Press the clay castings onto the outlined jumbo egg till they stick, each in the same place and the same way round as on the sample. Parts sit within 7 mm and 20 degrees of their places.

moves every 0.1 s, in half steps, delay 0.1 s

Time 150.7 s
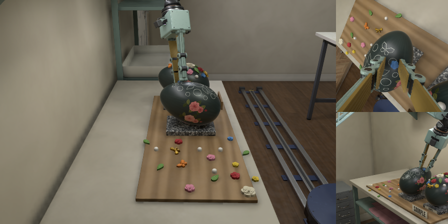C525 R513592526510589456462544581035e614473559

hold
hold
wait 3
R500500500500500500493
hold
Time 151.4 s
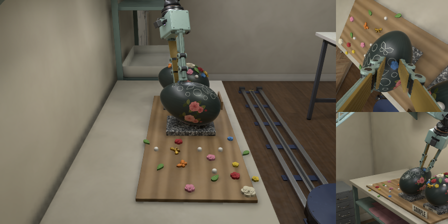C525 R513592527510589456462544581035e614473559

hold
hold
hold
hold
R499500502500500500496
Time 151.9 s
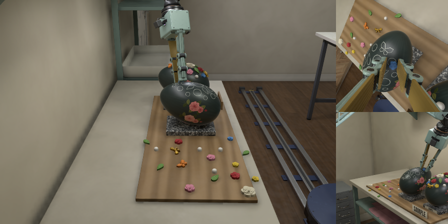C525 R513592527510589456462544581028e614473559

hold
hold
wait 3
R500500500500500500493
hold
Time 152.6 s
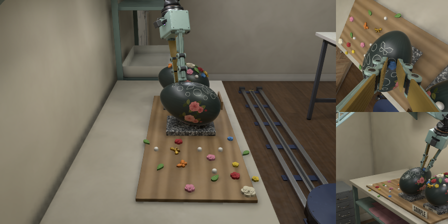C525 R513592527510589456462544581024e614473559

hold
R500500500500500500493
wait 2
R500498500
R499496502
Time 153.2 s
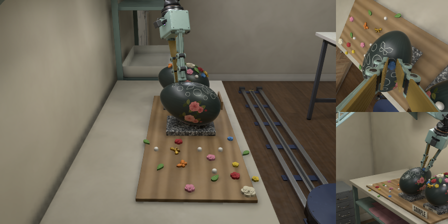C525 R513592527510589456462544581020e614473559

R497490505
R498486508
R500484507
R500488504
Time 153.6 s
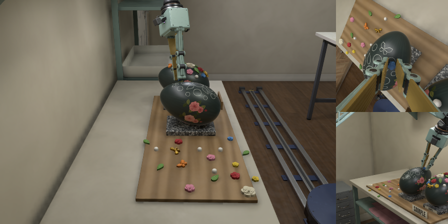C525 R512589528510589456462544581020e614473560

R498492503
R499498502
hold
hold
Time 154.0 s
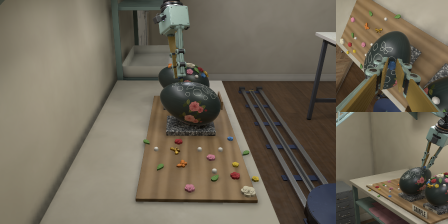C525 R512588529511589456462544581020e614473560

hold
R496504491497480510500
R491508483494464518500
R493512484497474512500
R499512490
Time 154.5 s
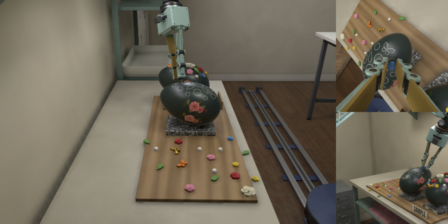C525 R511590527511589456446543573020e613474559

R503510495
R502506497499500502500
R501504498
R501506498
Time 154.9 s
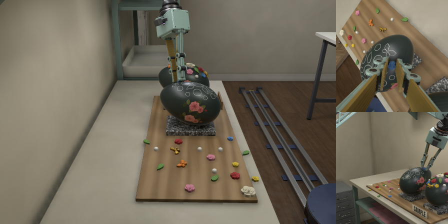C525 R511591525510589456444542572020e613474559

hold
hold
hold
R500500500
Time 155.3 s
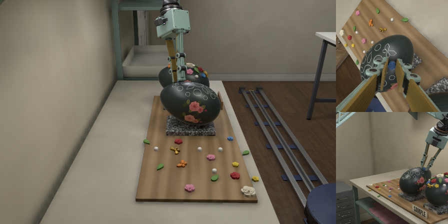C525 R511591525510589456444542572020e613474559

hold
hold
hold
R500500500500500500510
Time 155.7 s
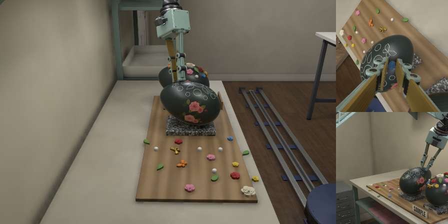C525 R511591525510589456445542572020e613474559

R501502498
R499504497
R499504497
hold
R500498500500500500492
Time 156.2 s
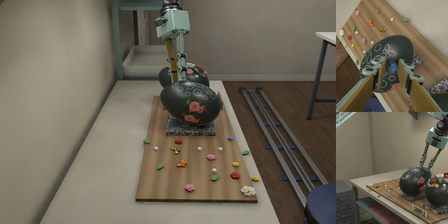C525 R511592525511589456445542572030e613474558

R499496502
R501494503
R501496503
R499498502
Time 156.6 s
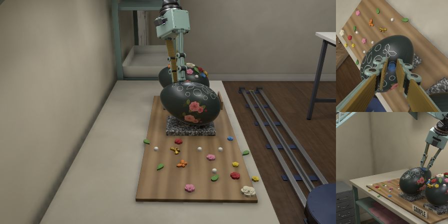C525 R511591525511589456444542572022e613474559

hold
hold
R500498500
R500498500500500500491
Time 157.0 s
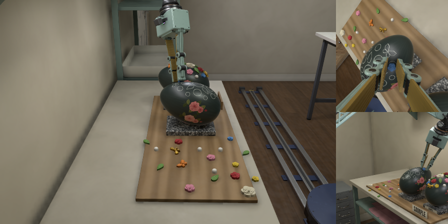C525 R511591526511589456445542572022e613474559

hold
hold
hold
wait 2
R500500500500500500490
